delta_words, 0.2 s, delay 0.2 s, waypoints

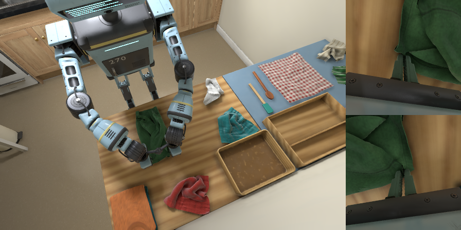R -169 886 201, 13 99 4, 37 -1 -93, 7. L -52 887 245, -12 99 -8, -38 3 93, 4. Base. Camera 1704, -4 88 47, 100 5 0

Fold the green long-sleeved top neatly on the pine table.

R left 1 down 1 away 2 tipaway 0 close 1 L down 3 away 1 tipaway 0 open 1 B501500500
